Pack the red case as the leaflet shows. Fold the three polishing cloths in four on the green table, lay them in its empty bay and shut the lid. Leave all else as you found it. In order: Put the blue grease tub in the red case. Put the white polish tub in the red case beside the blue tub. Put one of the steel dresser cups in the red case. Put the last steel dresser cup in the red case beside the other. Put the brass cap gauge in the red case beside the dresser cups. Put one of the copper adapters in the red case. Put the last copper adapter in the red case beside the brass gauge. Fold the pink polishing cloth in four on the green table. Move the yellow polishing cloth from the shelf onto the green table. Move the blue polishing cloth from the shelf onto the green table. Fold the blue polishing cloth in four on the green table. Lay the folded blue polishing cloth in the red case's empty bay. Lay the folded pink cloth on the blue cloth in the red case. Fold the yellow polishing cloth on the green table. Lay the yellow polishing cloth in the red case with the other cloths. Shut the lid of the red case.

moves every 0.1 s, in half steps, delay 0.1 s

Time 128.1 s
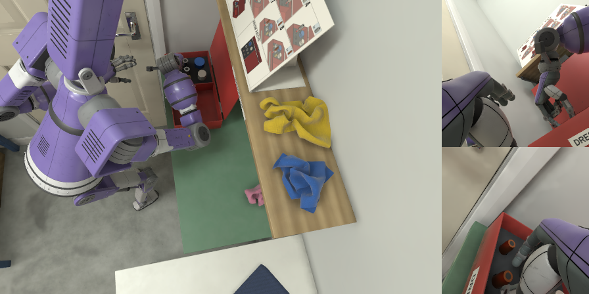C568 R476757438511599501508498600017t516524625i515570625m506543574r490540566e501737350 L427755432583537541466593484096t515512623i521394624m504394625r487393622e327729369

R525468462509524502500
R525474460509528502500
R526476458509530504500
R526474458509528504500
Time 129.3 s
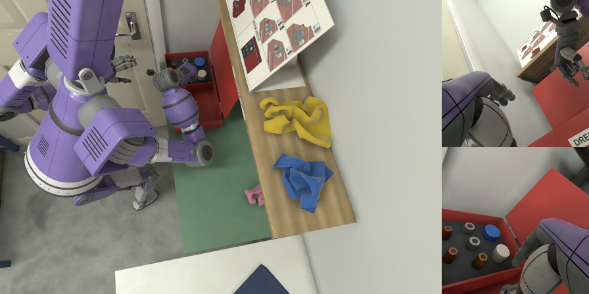C568 R490742416510598514557483580017t516524625i515570625m506543574r490540566e503740334 L428755432583537541466593484096t515512623i521394624m504394625r487393622e327729370

R500500500
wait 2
B498497494
B495491484
B491485473
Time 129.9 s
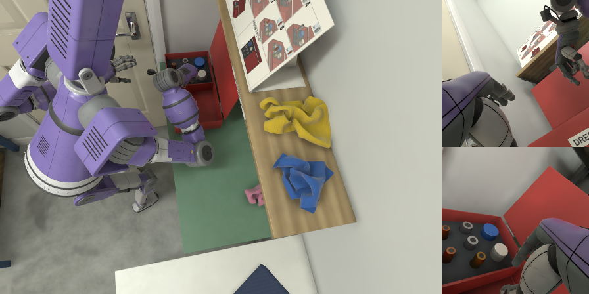C568 R491743415510599514558483580017t516524625i515570625m506543574r490540566e504740331 L429755431584538540466593484096t515512623i521394624m504394625r487393622e328729369

B488480463
B485475454
B482471447
B480469442
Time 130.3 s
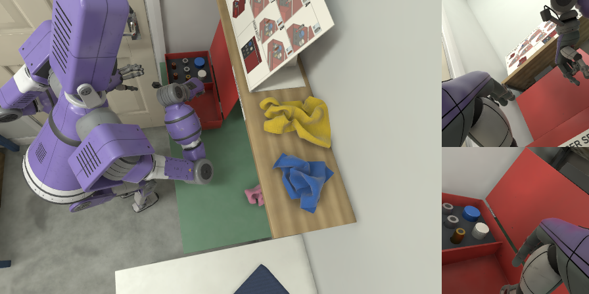C568 R500743393512599512567483572017t516524625i515570625m506543574r490540566e502740306 L440755417588538529464593488096t515512623i521394624m504394625r487393622e333729367

B479467438
B478466436
B478466435
B479467438
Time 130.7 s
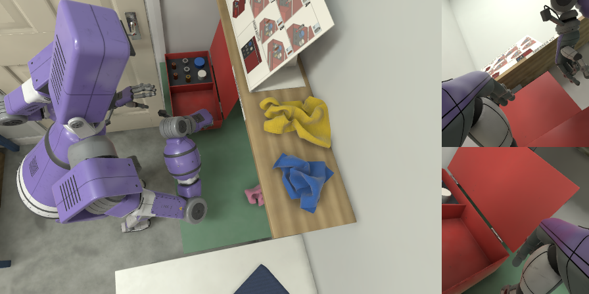C568 R508743357514599510579483558017t516524625i515570625m506543574r490540566e493740270 L454755392592538512463593495096t515512623i521394624m504394625r487393622e340729363

B481470443
B483473448
B486477457
B489482466
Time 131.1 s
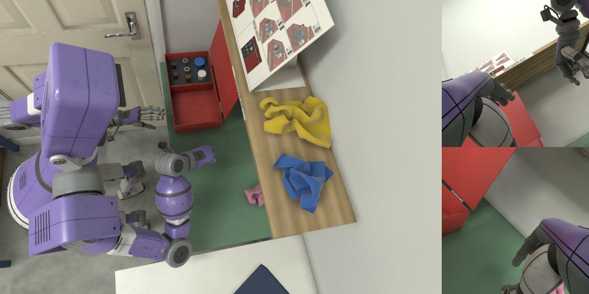C568 R510742324515599508588483544017t516524625i515570625m506543574r490540566e482740243 L462755368593537497463593502096t515512623i521394624m504394625r487393622e344729359

B492487476
B496493487
hold
hold
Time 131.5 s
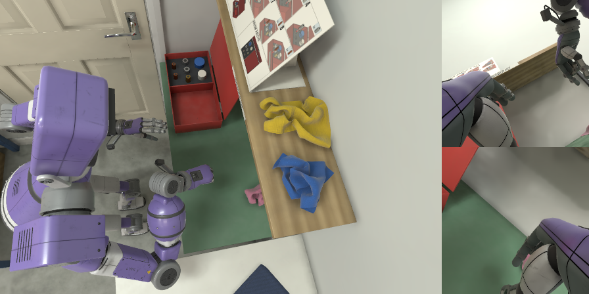C568 R509742312516598507591483539017t516524625i515570625m506543574r490540566e477740236 L463755359592537491463593504096t515512623i521394624m504394625r487393622e345729358

hold
hold
hold
Rt499499500i500502500m500501501
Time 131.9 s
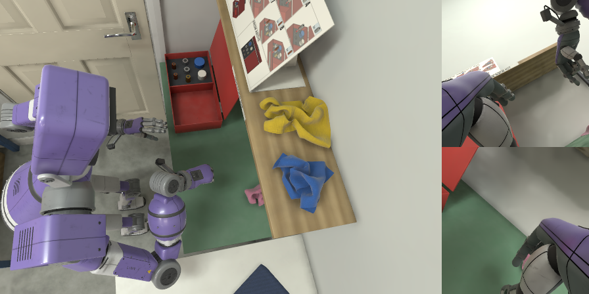C568 R509742313516599507591483539017t516524625i515570625m506543574r490540566e478740236 L464755359592537491463593504096t515512623i521394624m504394625r487393622e345729358

Rt499492501i500511502m499499510r500499505
Rt499479502i502523502m498512533r499501524
Rt500470499i502525500m497542547r498527550
Rt500474497i504520498m498555538r498554549
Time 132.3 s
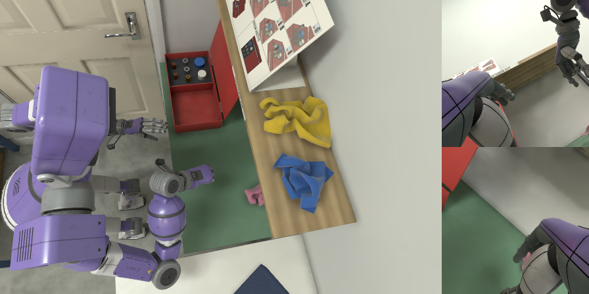C568 R509742313516599507591483539044t515509627i516588628m505548599r489539584e478740236 L464755359592538491463593504096t515512623i521394624m504394625r487393622e345729358

Ri504513497m500543516r498562526
Rm501523501r500534506
Rm500512499r500517498
Rr500507498
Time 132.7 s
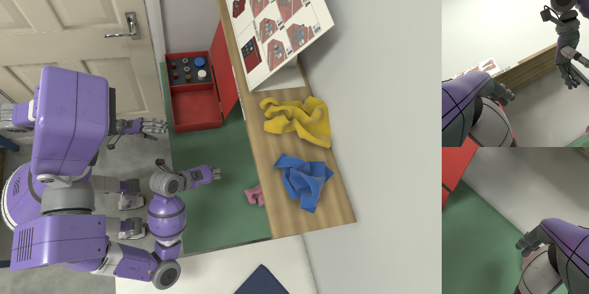C568 R509742313516599507591483539096t515489623i521605625m504601625r488600623e478740236 L464755359592538491463593504096t515512623i521394624m504394625r487393622e345729358

hold
Rm500501500
R503500495
R511502485500502500500
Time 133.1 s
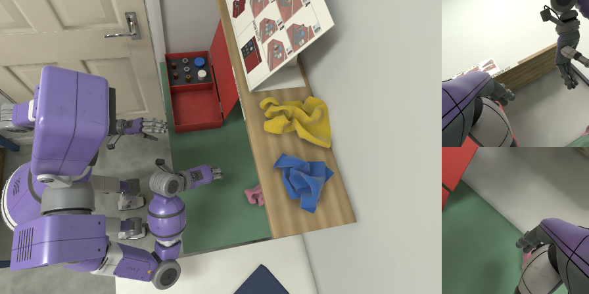C568 R509742313516599507591483539096t515488623i521605624m504606626r488607621e478740236 L464755359592538491463593504096t515512623i521394624m504394625r487393622e345729358

R521504470500506500500
R534506454499508498500
R543508441501510498500
R545508436501512498500
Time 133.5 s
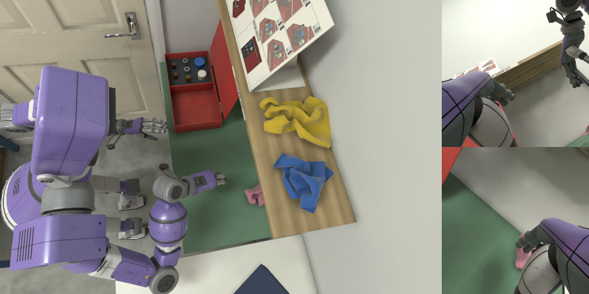C568 R514743305517598506592482535096t515488623i521605624m504606626r488607621e475739227 L464755359592537491463593504096t515512623i521394624m504394625r487393622e345729358

R547508434501512498500
R547508436499512498500
R549508435499512498500e484480448
R547508434499512498500
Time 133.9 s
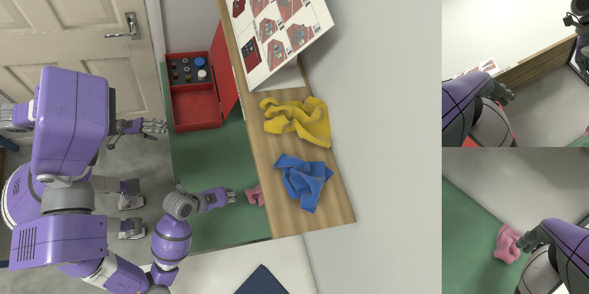C568 R524745291518598505595481526096t515488623i521605624m504606626r488607621e471735216 L464755359592537491463593504096t515512623i521394624m504394625r487393622e345729358

R545508435501512498500
R546508438501510498500
R537508451499508498500
R526504464499508498500
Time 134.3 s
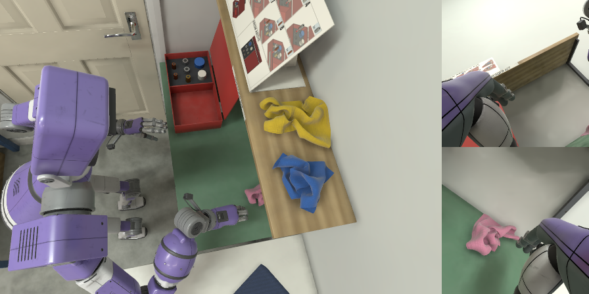C568 R535747276520598504596480518096t515488623i521605624m504606626r488607621e467732208 L464755359592538491463593504096t515512623i521394624m504394625r487393622e345729358

R515502479
hold
R501500498
hold
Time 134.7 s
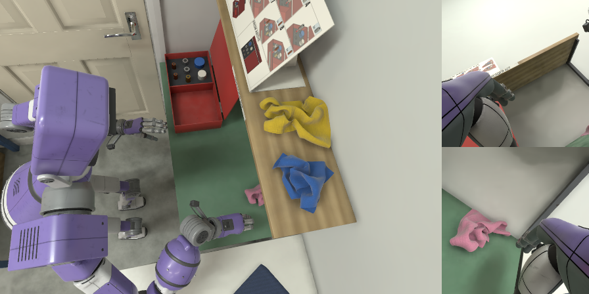C568 R537747273521598503596479516096t515488623i521605624m504606626r488607621e466732207 L464755359592538491463593504096t515512623i521394624m504394625r487393622e345729358

hold
L502500499
L508500500498500501500
L520498499496500501500
L534496497492502502500
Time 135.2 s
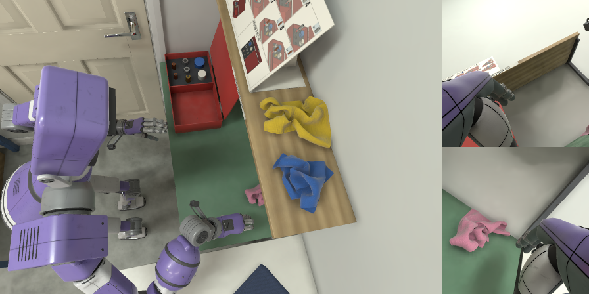C568 R537747273521598503596479516096t515488623i521605624m504606626r488607621e466732207 L467755359592538490462593502096t515512623i521394624m504394625r487393622e347730358

L547496496490504503500e527530526
L558494493488504503500e538538534
L569490488485506504500e547544537
L578486482486510508500e558548541
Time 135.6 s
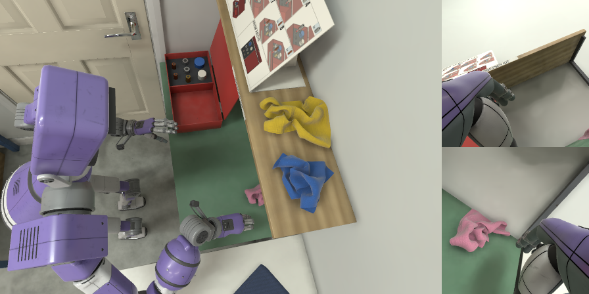C568 R537747273521598503596479516096t515488623i521605624m504606626r488607621e466732207 L478754357591539484460592495096t515512623i521394624m504394625r487393622e355738365

R500500500 L583482476486512510500e568548546
L585480470487514512500e578544552
L586476463488518516500
L580472458490522519500
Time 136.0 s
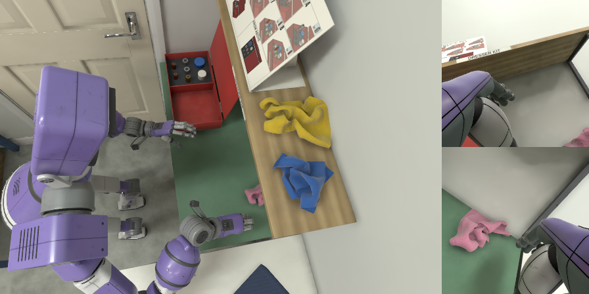C568 R537747273521598503596479516096t515488623i521605624m504606626r488607621e466731207 L496750350584545470451587491096t515512623i521394624m504394625r487393622e371748375

L573472454495524522500
L562474453502524524500
L552476455507524527500e602502560
L541478460513522528500e602492558
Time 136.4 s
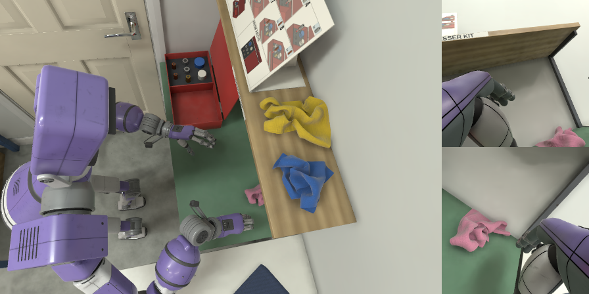C568 R537747273521598503596479516096t515488623i521605624m504606626r488607621e466731207 L509745339569559457436577501096t515512623i521394624m504394625r487393622e394751388

L529484468518520528500
L519488478522516529500
L510490491524514529500
L503494503525510526500e571452552
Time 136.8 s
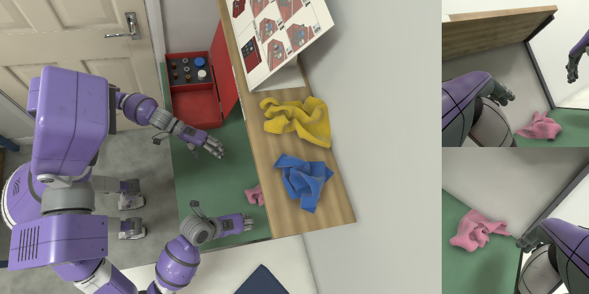C568 R537747273521598503596479516096t515488623i521605624m504606626r488607621e466732207 L513743334547580462421557523096t515512623i521394624m504394625r487393622e413746399

L499496513527508526500
L495496520529504523500e556448541
L492496525526502520500e542452533
L491494527523500519500e534458526
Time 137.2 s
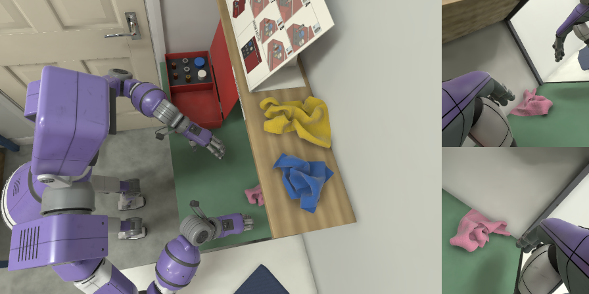C568 R537747273521598503596479516096t515488623i521605624m504606626r488607621e466732207 L512743339533592477415539534096t515512623i521394624m504394625r487393622e425735408

L492496527519498516500e526464520
L493496522516498512500e519472518
L494496516510498508500e513480511
L497498511507498504500
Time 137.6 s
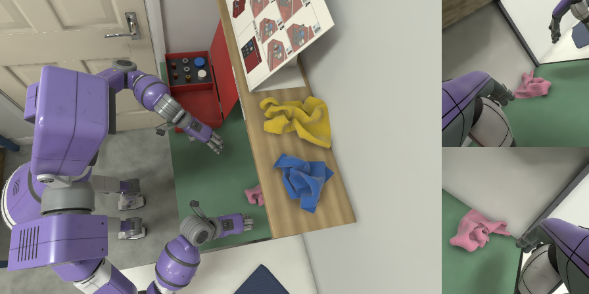C568 R537747273521598503596479516096t515488623i521605624m504606626r488607621e466732207 L510742344525596489411527537096t515512623i521394624m504394625r487393622e429729412

hold
hold
hold
R503502505501502502500t500509501i500495501m500495500r500495500
R508506514t500514501i500490501m500490500r500489500
